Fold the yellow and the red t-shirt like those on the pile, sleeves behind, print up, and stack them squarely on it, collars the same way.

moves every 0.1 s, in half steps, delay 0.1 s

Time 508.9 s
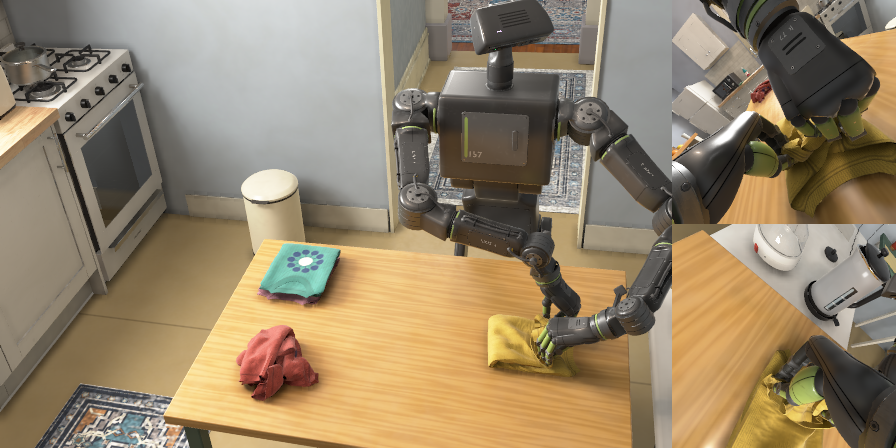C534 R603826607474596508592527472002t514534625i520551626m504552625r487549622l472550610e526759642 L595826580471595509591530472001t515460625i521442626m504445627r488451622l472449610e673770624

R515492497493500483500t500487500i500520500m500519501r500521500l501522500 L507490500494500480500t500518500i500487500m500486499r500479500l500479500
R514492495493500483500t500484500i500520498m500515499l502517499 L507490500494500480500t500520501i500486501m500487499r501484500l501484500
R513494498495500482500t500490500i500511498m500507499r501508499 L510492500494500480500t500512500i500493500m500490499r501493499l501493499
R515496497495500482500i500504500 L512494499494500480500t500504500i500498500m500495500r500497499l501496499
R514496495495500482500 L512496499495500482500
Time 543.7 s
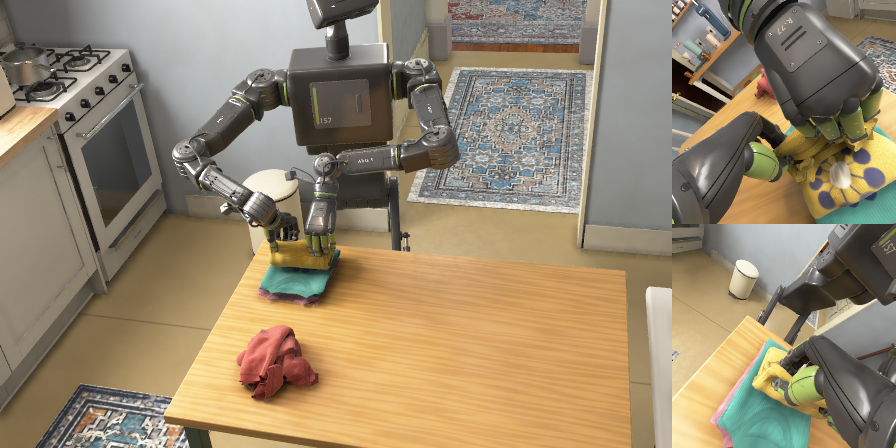C534 R436810681500600501529500596005t520538623i522559626m503557625r487552622l473552609e384753711 L462810673500600500529500596005t515461623i522442626m505442626r488450622l472448609e546748689

R495526482 L497526478
R495526482 L496528481
R495522486 L499522484
R499514491 L499514488
R499506496 L501508494
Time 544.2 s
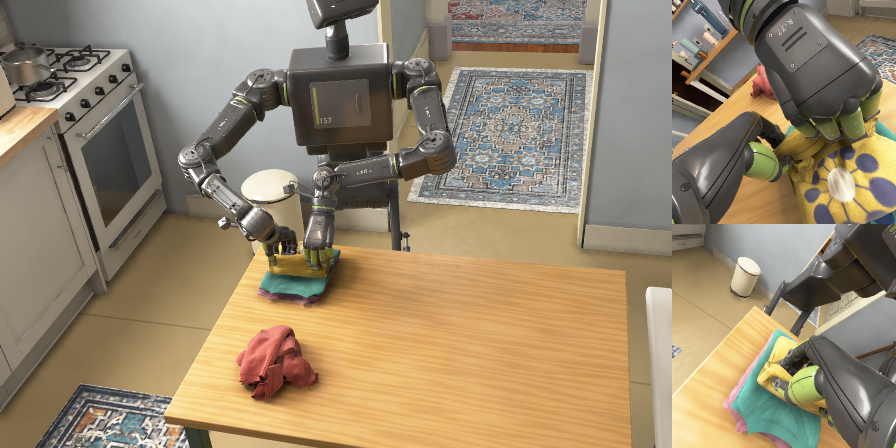C534 R435817676500600501529500596005t520538623i522559626m503557625r487552622l473552609e388756709 L460816668500600500529500596005t515461623i522441626m505442626r488450622l472448609e544752690

hold
hold
hold
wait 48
R503490508 L505490507
R505480514 L506480513
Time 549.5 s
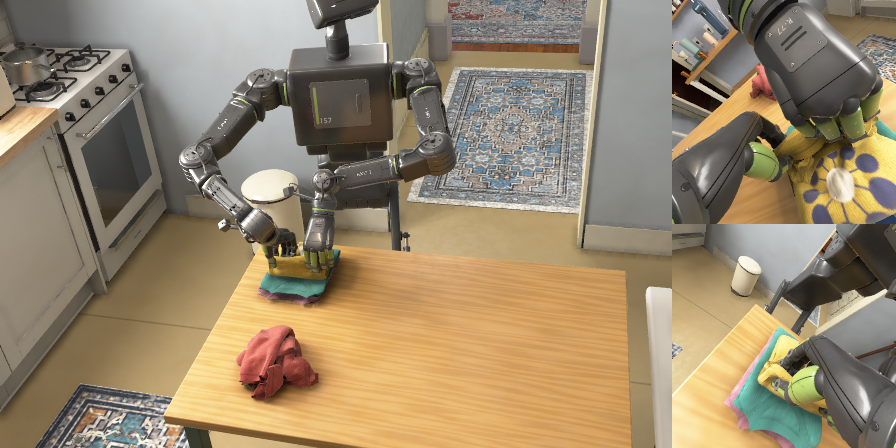C534 R434817675500600500529500596005t520538623i522559626m503557625r487552622l473552609e389757709 L460817667500600500529500596005t515461623i522441626m505441626r488450622l472448609e544752690

R506468520 L508470519
R508460526 L511462524e505476497
R510456529 L512458525i498518493
R510456529 L512458528m500511495
R510456529 L511458527
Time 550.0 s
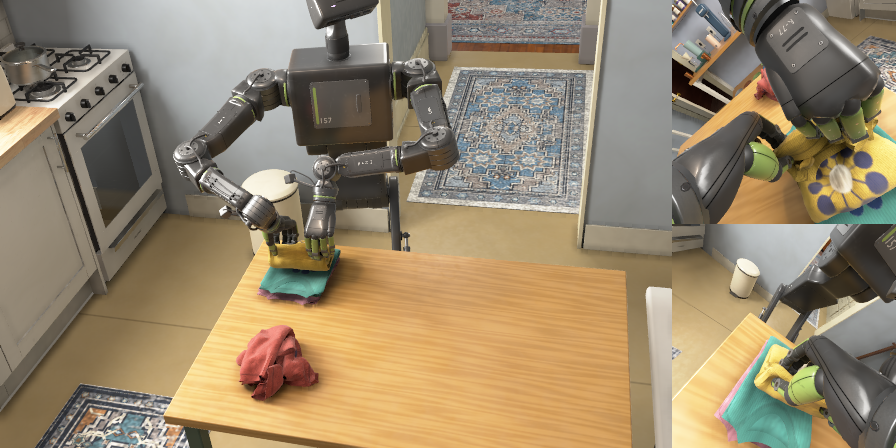C534 R436809680500600500529500596005t520538623i522559626m503557625r487552622l473552609e385754711 L462809673500600500529500596005t515461623i522442626m505442626r488450622l472448609e546748689

R509454528e488478503 L511456527
R509452528 L511454527i498518493
R510450529 L510452529
R509450530 L510452529
R509452530 L512454528e504472499
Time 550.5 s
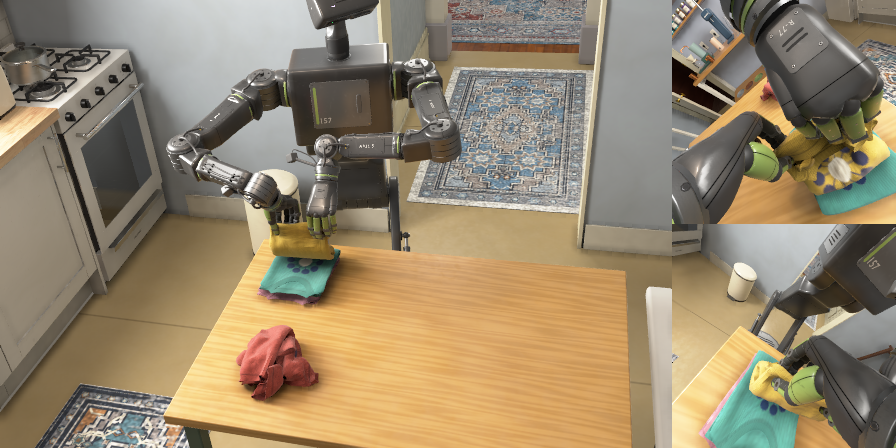C534 R438798687500600500529500596005t520538623i522559626m503557625r487552622l473552609e381749713 L464798680499600500529500596005t515462623i522442626m505442626r488450622l472448609e548742689

R510456532 L512460528499502498500t503474488e502470499
R513462533 L511464531
R512474535 L512476535
R510478536 L512480535
R512486543 L515490540
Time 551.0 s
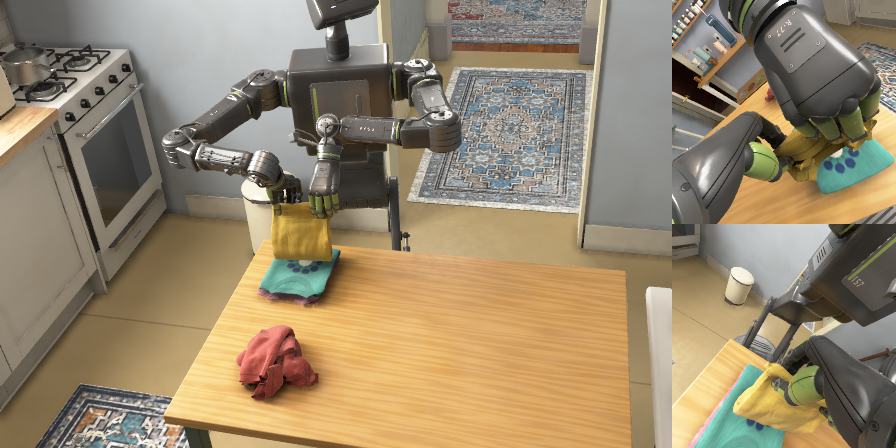C534 R441788695500600500529500596005t520538623i522559626m503557625r487552622l473552609e378746714 L466788688500600499529501596005t515462623i522442626m505442626r488450622l472448609e548736688

R514490546 L518492544
R517492549e493496507 L517494546
R516494552e493496507 L517496549
R516494552e493500507 L517496549
R516498552e490502507 L517498549
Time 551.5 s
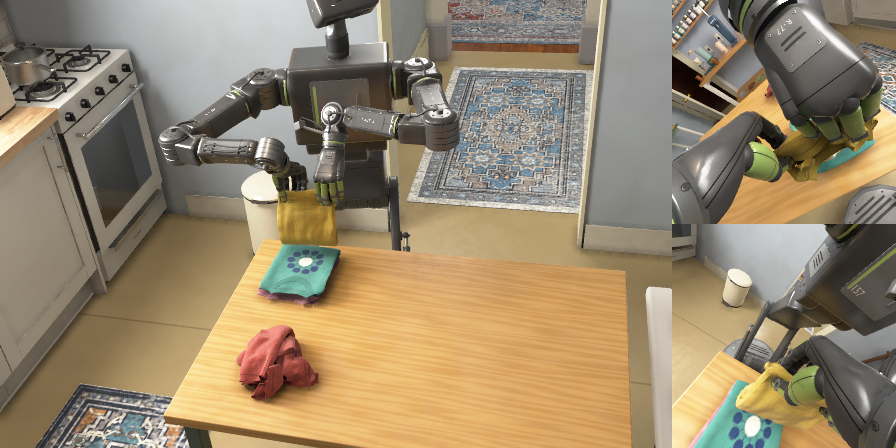C534 R444786707499600500529501596005t520538623i522559626m503557625r487552622l473552609e376745716 L470786700499600499529501596005t515462623i522442626m505442626r488450622l472448609e546735688

R516502552 L517502549e483486500
R515510550 L518512548e481476501
R513518544 L515518540e478490500
R510526536 L513528533e481512501
R507532522 L507534522
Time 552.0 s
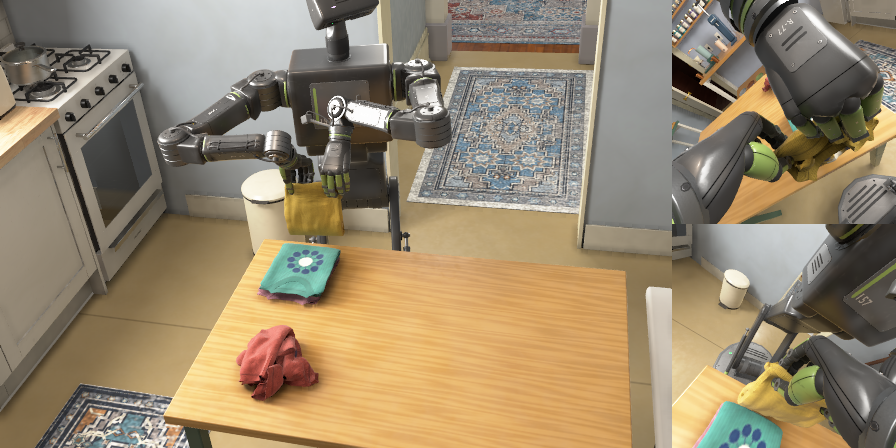C534 R448789720499600500529500596005t520538623i522559626m503557625r487552622l473552609e375746718 L474788712499600500529501596005t515462623i522442626m505442626r488450622l472448609e541733688

R505540514 L506542513
R503532508 L505534507
R502528506 L503530505
R501514504 L501516502
R501504504 L503504501
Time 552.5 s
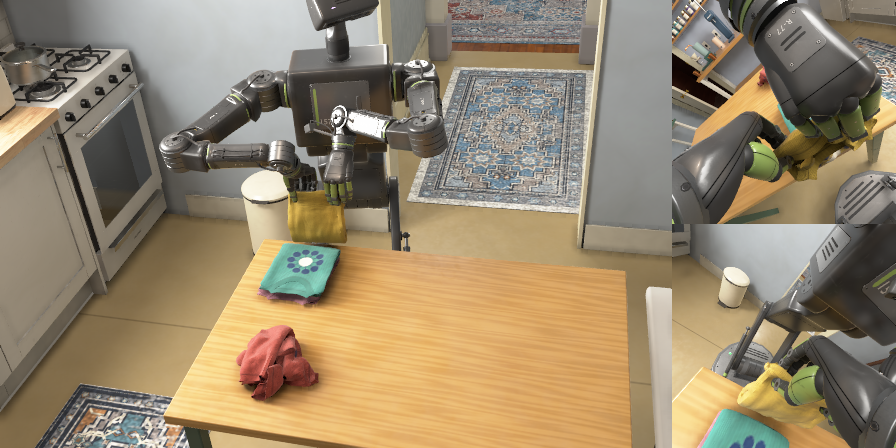C534 R449798723500600500529500596005t520538623i522559626m503557625r487552622l473552609e375752719 L475798715499600500530500596005t515462623i522442626m505442626r488450622l472448609e538739688

hold
hold
hold
hold
hold
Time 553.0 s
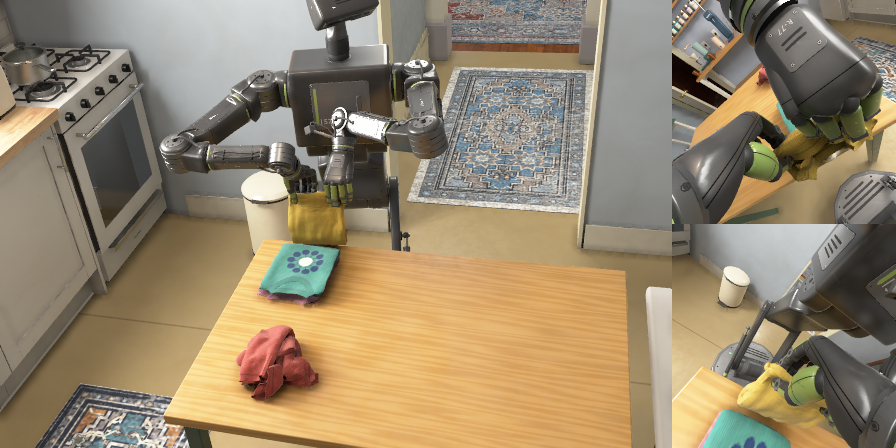C534 R449799723500600500529500596005t520538623i522559626m503557625r487552622l473552609e375752719 L475799715499600500530500596005t515462623i522442626m505442626r488450622l472448609e538739688

hold
hold
hold
hold
hold
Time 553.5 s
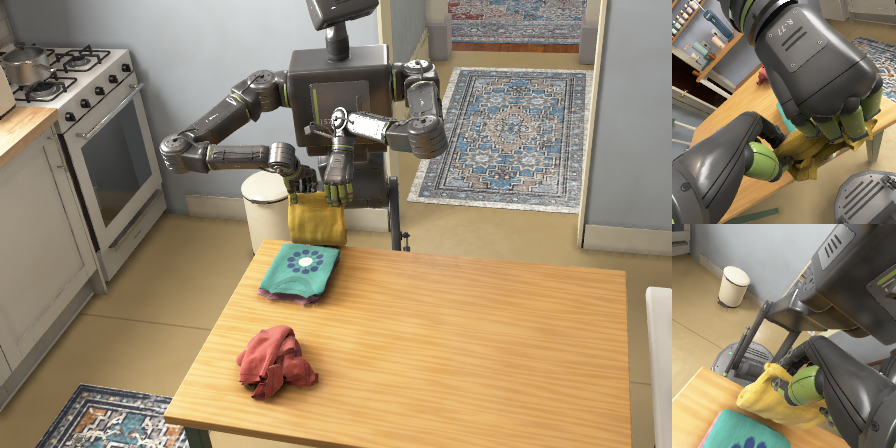C534 R449799723500600500529500596005t520538623i522559626m503557625r487552622l473552609e375752719 L475799715499600500530500596005t515462623i522442626m505442626r488450622l472448609e538739688

hold
hold
R499502498 L501504497
R498508494 L499510491
R495514486 L498516482
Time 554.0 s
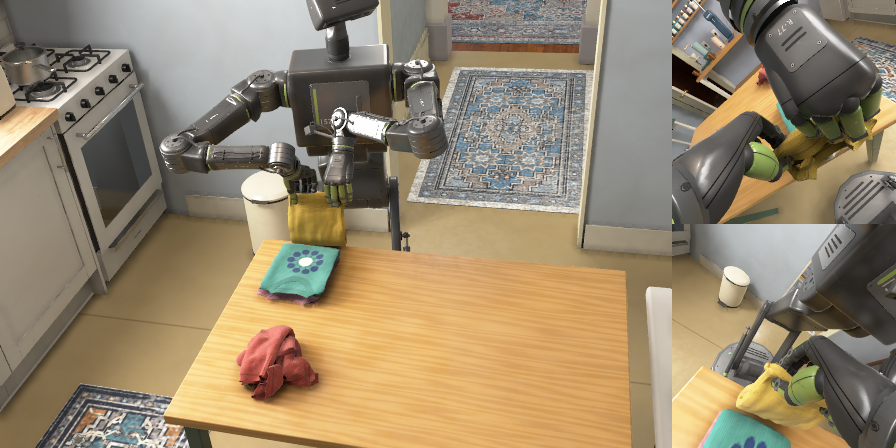C534 R449799723500600500529500596005t520538623i522559626m503557625r487552622l473552609e375753719 L475799715499600500530500596005t515462623i522442626m505442626r488450622l472448609e538739688

R495514479 L494516477
R493512476 L495512475
R491508472 L494510470
R492506471 L493508468500498500500
R492506471 L493508468
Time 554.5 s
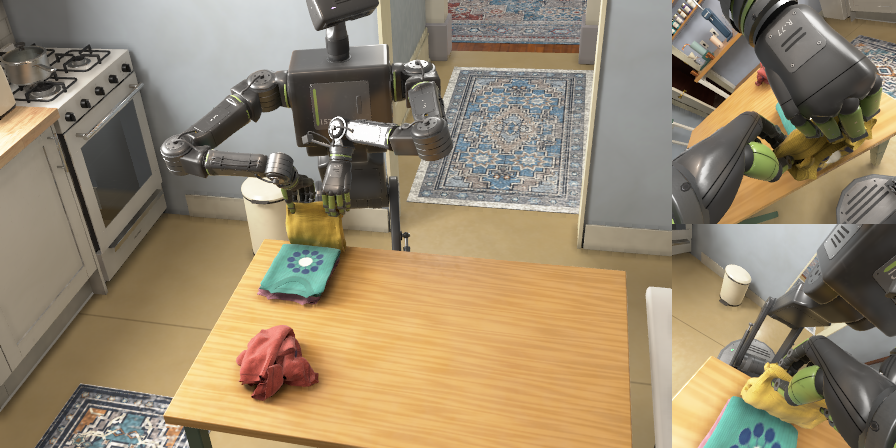C534 R447803716500600500529500596005t520538623i522559626m503557625r487552622l473552609e375754719 L473803709500600500530500596005t515462623i522442626m505442626r488450622l472448609e542741688

R492508471 L492510471
R491510472 L492512471e512500499
R491512472 L494514470e512498499
R492512474 L494514470
R492514474 L494516470500500500500
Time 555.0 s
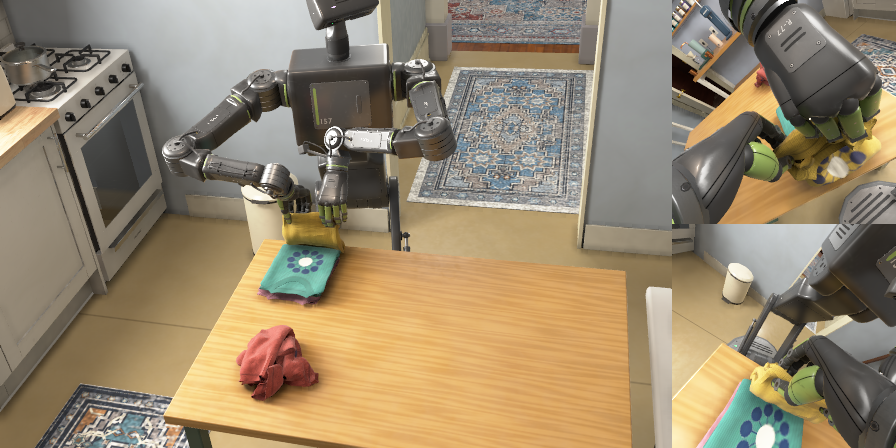C534 R444806708500600500529500596005t520538623i522559626m503557625r487552622l473552609e376755718 L470806700500600500529500596005t515462623i522442626m505442626r488450622l472448609e544741688

R492512474 L494514473
R493514476 L494516473
R493516476 L495518472
R494518477 L495518475
R494518477 L496520476
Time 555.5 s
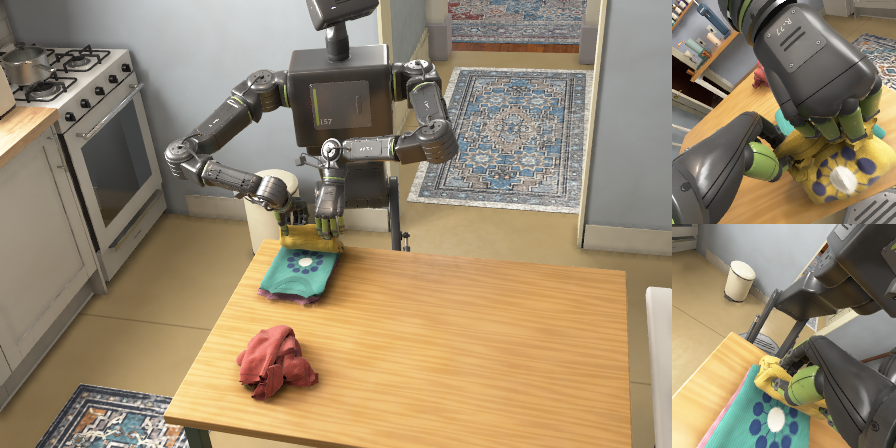C534 R442811700500600500529500596005t520538623i522559626m503557625r487552622l473552609e378757717 L468811693500600500529500596005t515462623i522442626m505442626r488450622l472448609e545743688

R494520477 L496522476
R494520480 L496522476e500506500
R494516485e507498493 L496518481
R498512489 L498512487
R499504496 L503508493
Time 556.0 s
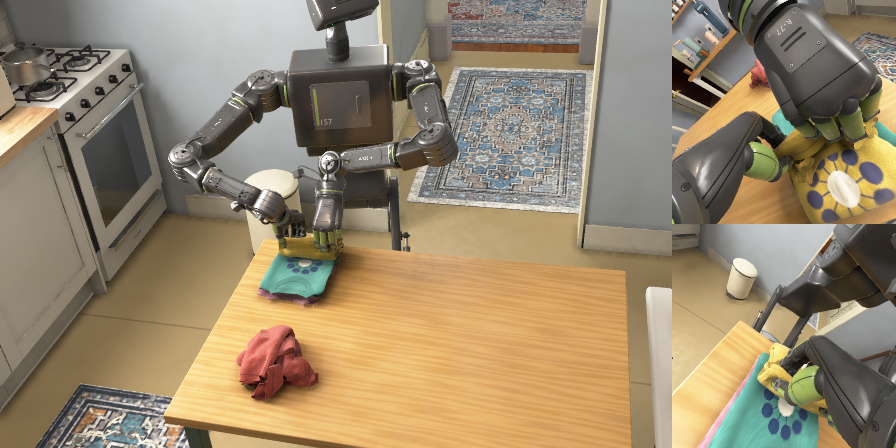C534 R440817694500600500529500596005t520538623i522559626m503557625r487552622l473552609e381758715 L466817686500600500529500596005t515462623i522442626m505442626r488450622l472448609e544746689

R500500500 L503502498
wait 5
R501498502
L503500501
hold
hold
hold
hold
R500496500t498524489r500499499l499500500 L503498498t503475489
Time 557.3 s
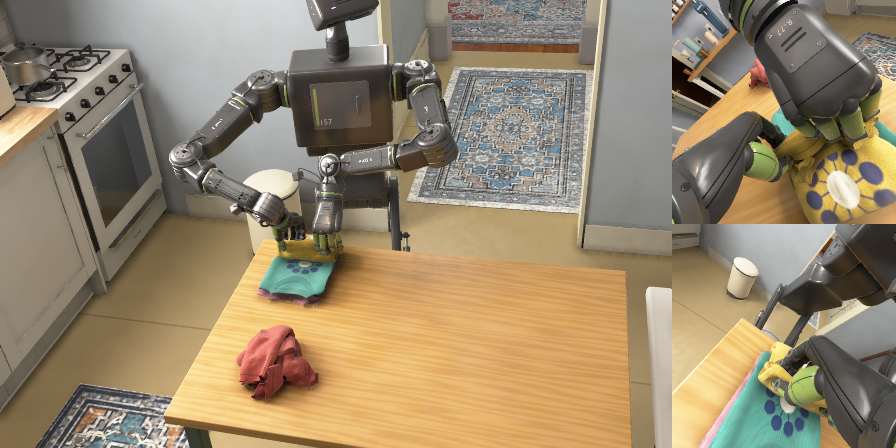C534 R440817693500600500529500596005t520538623i522559626m503557625r487552622l473552609e381758715 L466817686500600500529500596005t515462623i522442626m505442626r488450622l472448609e544746689

R501496497497500499500t497513494i498491496m501499498r500505500l498506501 L502498496498500501500t502486494i499509496m499503497r499493500l499494501
R499496496t495494500i499506499m501510500r500513500l497515501 L500498493t500506500i499494499m499492499r500487500l499485501
R498496494498500501500t495482501i499513499m501511499r500517500l499521500 L500498493t500518501i499484499m500490498r500478500l500479500
R499494491t496480501i500516499m500514500r501514499l501515500 L499496491498500501500t500520501i499484499m500487499r501484500l501483499
R500496490498500501500t498483501i500513500m500513501l501509499 L498496489t500518500i499488499m500489500r500492499l502492499
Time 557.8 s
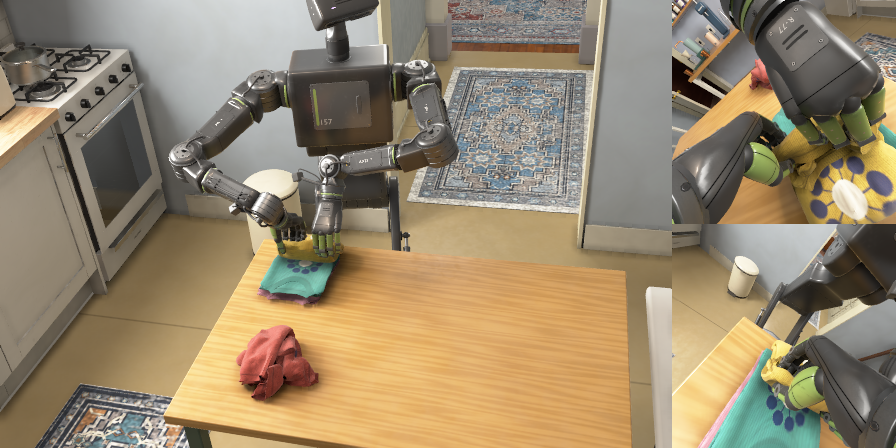C534 R439817692500600499529501596024t516528624i521567625m504567625r487566622l470569610e381758715 L465817684500600499529501596024t515472624i521432625m504434625r487433622l472431610e544746689

R499496491496500501500t500494500i500505500m500507501r500506499l502505499 L498498489496500501500t500507500i500496500m500493501r500495499l501495499
R499496491m500502500 L498498489t500501500i500500501m500498500
R498496489498500501500t501502500m500499500 L498498489
R499498488498500501500i500499500 L498498487498500501500t500498500
R498498487496500501500t500501500 L498498487497500502500
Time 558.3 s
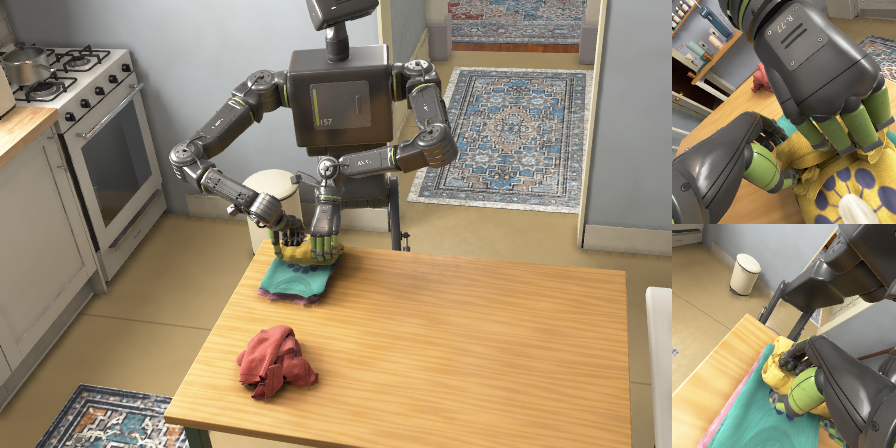C534 R438817688499600497529503596042t515519624i521575625m504575625r488574621l473577609e381757714 L464817680499600497529503596041t515482624i521425626m504426625r488425621l473424609e544746689

R497498485494500502500 L497498485494500502500
R496498483492500503500 L496498483492500503500
R496498481492500503500 L495500482492500503500
R495498479492500503500 L495500479492500503500e497498499
R494500480492500503500 L495498479492500503500e493498500
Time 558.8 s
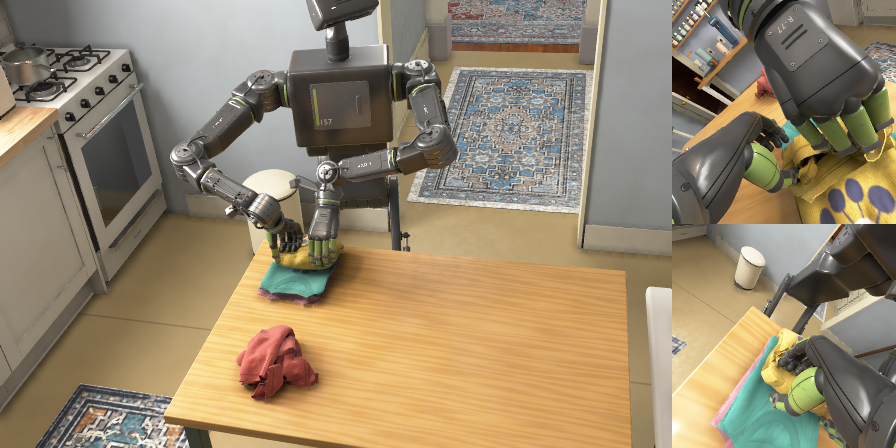C534 R437817683497600491529509595041t515519624i521575625m504575625r487574621l473577609e382756713 L463817675497600491529509595040t515481624i521425626m504426625r488425621l473423609e544747689

R494500480 L495498479494500502500e497498499
R496498481 L495500482
R496498481498500501500 L496500481
R496500481 L496500481498500501500
R495500482498500501500 L496500481
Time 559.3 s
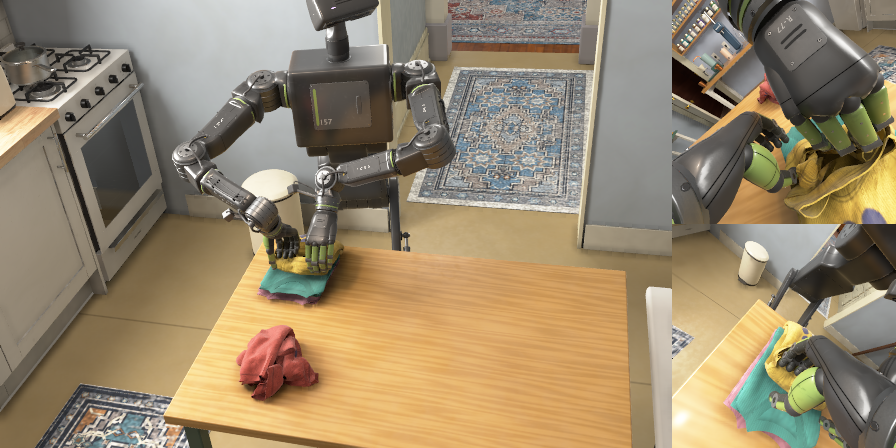C534 R435817677496599488529512595041t515519624i521575625m504575625r487574621l473577609e384756712 L461817669497599488529512595040t515481624i521425626m504426625r488425621l473423609e543746689

R495500482 L495498482
R496500481497500499500 L494498480498500501500
R495500482 L495500482
R498498489498500501500 L498500489
hold
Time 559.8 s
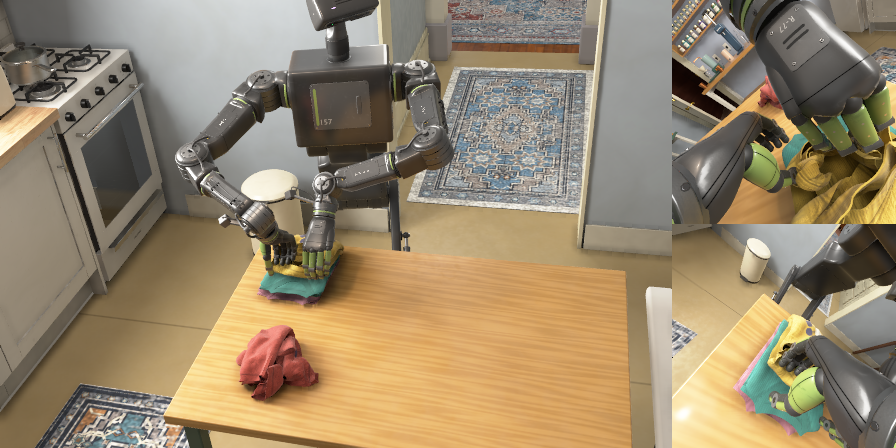C534 R433818671496599487529513595041t515519624i521575625m504575625r487574621l473577609e386756710 L459818663496599487529514595040t515481624i521425626m504426625r488425621l473423609e542747689

hold
hold
hold
hold
R504498502 L506496501
hold
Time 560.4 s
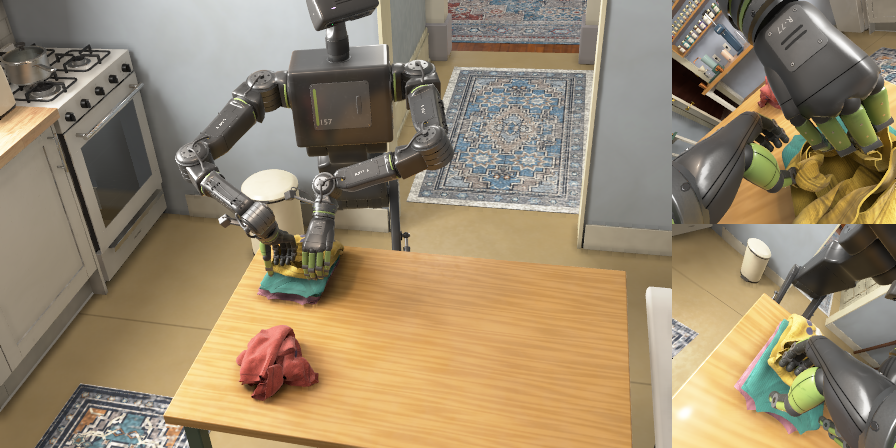C534 R433818671496599487529514595041t515519624i521575625m504575625r487574621l473577609e386756710 L459818663496599487529514595040t515481624i521425626m504426625r488425621l473423609e541747689

hold
hold
hold
R499500491 L497500492
R496500481 L495502482e490496500
R496500476 L494502477
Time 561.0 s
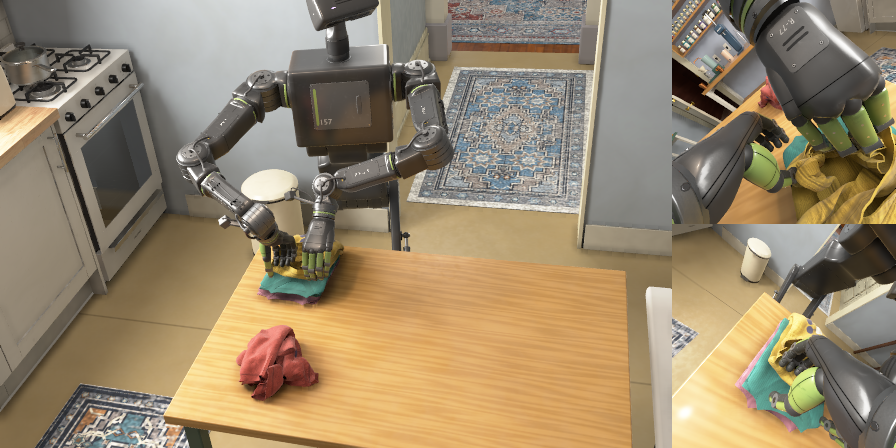C534 R433818669496599487529514595041t515519624i521575625m504575625r487574621l473577609e387756709 L459818662496599487529514595040t515481624i521425626m504426625r488425621l473423609e542747689

R494502477 L495502475
R494502477 L496502476
R493500476 L494500477
R493500476 L494500477498500501500
R493500476498500501500 L493502476
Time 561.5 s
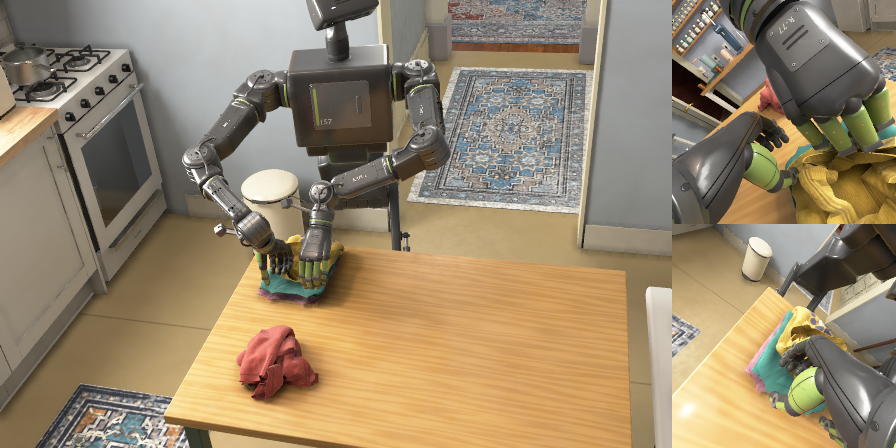C534 R431819662496599487529514595041t515519624i521575625m504575625r487574621l473577609e391756707 L457819654496599487529514595040t515481624i521425626m504426625r488425621l473423609e539747689

R493500476 L493502476498500501500
R495500475498500501500 L493502476498500501500
R495500475 L495502475e486500500
R494502477 L494502477498500501500
R493502478498500501500 L494500477
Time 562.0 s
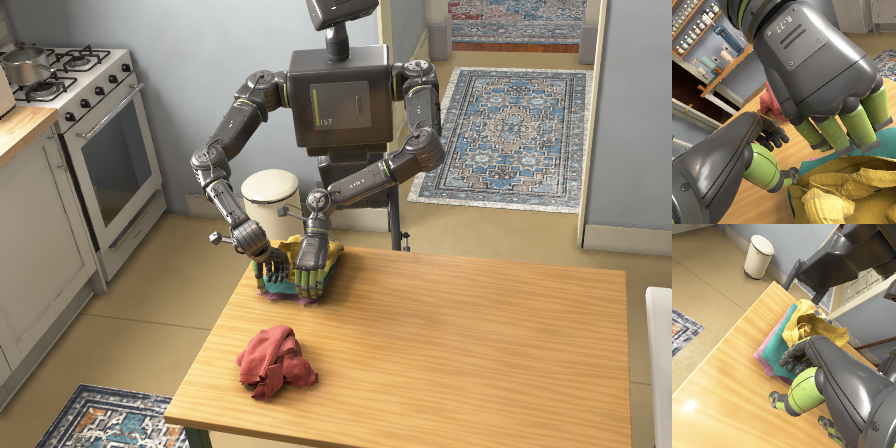C534 R429820655496599486529514595041t515519624i521575625m504575625r487574621l473577609e397756703 L454820647496599486529515595040t515481624i521425626m504426625r488425621l473423609e536748689

R494500477 L494498477498500501500
R498498487498500501500 L497498485
hold
hold
L502498503
